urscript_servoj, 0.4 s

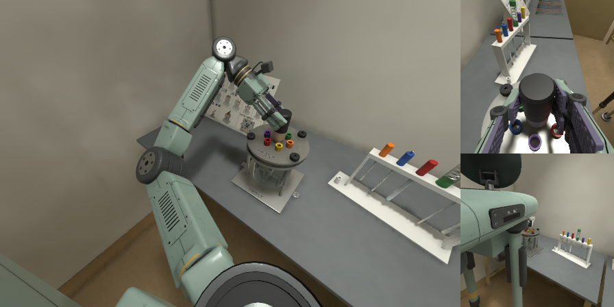R joints -60 83 55 81 44 106 60, 692 52 1071, -18 -81 -55, -98 21 1, 41. Torso joints 619. Base. Head 22 45. Camera 232 30 1351, 66 26 -70, 37 -93 0
servoj([-1.0431, 1.4556, 0.9524, 1.4118, 0.7708, 1.8507, 1.0442])
rq_move(168)
set_torso([0.619])
set_base([0.000, 0.000, 0.0000])
set_head([0.3785, 0.7778])

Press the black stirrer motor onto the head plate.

servoj([-1.0475, 1.4370, 0.9598, 1.4234, 0.7821, 1.8429, 1.0533])
rq_move(188)
